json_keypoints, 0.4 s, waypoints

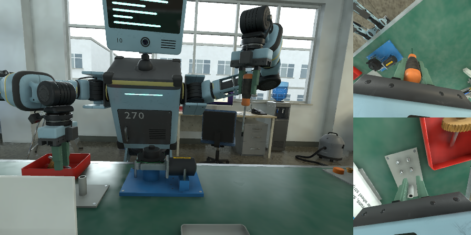R 472 -201 90, 0 1 -100, -100 2 0, 21. L 430 361 328, -1 -1 -100, 72 69 -1, 29. Base. Camera 995 107 318, -99 6 -15, 5 100 4
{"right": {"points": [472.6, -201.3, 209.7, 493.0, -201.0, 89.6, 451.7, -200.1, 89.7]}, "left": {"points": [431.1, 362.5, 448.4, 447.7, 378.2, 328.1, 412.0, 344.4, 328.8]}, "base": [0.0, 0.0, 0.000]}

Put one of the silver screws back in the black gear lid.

{"right": {"points": [473.8, -206.7, 163.7, 494.8, -206.8, 43.8, 453.4, -206.0, 43.7]}, "left": {"points": [431.1, 362.8, 449.0, 437.3, 368.6, 328.9, 422.5, 354.5, 329.2]}, "base": [-0.1, 0.2, 0.000]}
